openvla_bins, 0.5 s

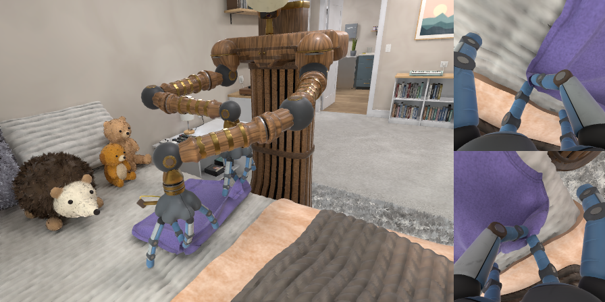R 57 115 1093, 16 93 32, 84 5 -55, 1, tips 0 -16 178, 115 0 177, 0 4 179, -123 0 175. L -127 280 818, 11 93 35, -64 -20 75, 0, tips 0 19 178, 116 0 177, 1 -1 178, -116 0 177. Base. Camera 618, -7 -93 -37

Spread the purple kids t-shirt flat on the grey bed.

127 127 128 128 128 128 0 128 128 128 128 128 128 128 128 128 128 128 128 128 128 128 128 128 128 0 128 128 128 128 128 128 128 128 128 128 128 128 128 128 128
